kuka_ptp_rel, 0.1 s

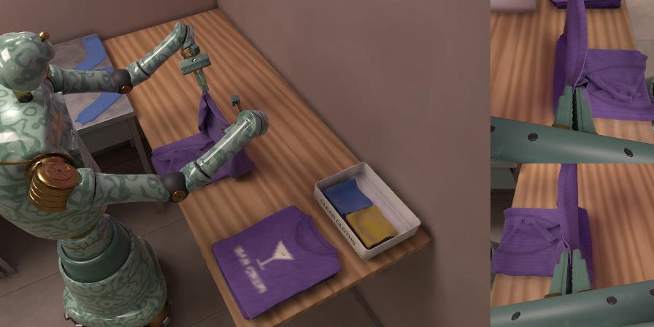R joints 64 6 -9 62 109 -136 -29, 608 -107 1041, 1 69 -72, 97 17 17, 4. L joints 62 11 -8 66 113 -137 -27, 604 142 1041, 4 -69 -72, -97 14 -18, 3. Torso joints 340. Base. Camera 248 -984 1984, 26 59 -77, 89 -45 -3

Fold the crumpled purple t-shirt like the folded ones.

R: PTP_REL {A1 -1.17, A2 0.24, A3 0.01, A4 1.04, A5 0.57, A6 0.07, A7 0.33}
R: GRIP(0.0)
L: PTP_REL {A1 -1.02, A2 0.32, A3 -0.14, A4 0.88, A5 0.67, A6 -0.01, A7 0.48}
L: GRIP(1.9)
